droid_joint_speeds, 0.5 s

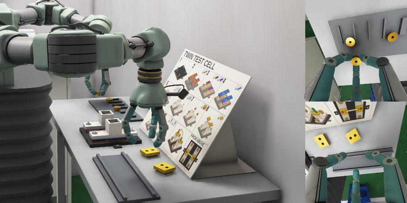R joints 111 70 -111 115 -117 103 -40, 411 -378 100, 0 0 -100, -61 -79 0, 55, tips 0 -35 146, 31 17 147, -31 18 147. L joints 95 55 -100 116 -121 100 -36, 439 272 58, 0 0 -100, 39 -92 0, 20, tips 0 17 147, 16 -9 146, -16 -9 146. Torso joints 338. Base. Camera 10 -1537 535, 32 91 -27, 95 -32 4

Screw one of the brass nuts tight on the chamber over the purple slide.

[0.00, 0.00, 0.00, 0.01, 0.00, 0.00, 0.00, 0.61, 0.000, 0.000, 0.000, 0.000, 0.000, 0.000, 0.000, 0.000, 0.000, -0.10, -0.61, 0.23, -0.06, -0.07, 0.20, 1.17, 0.97, 0.000, 0.000, 0.000, 0.000, 0.000, 0.000, 0.000, 0.000, 0.000, 0.000, 0.000, 0.000, 0.000]
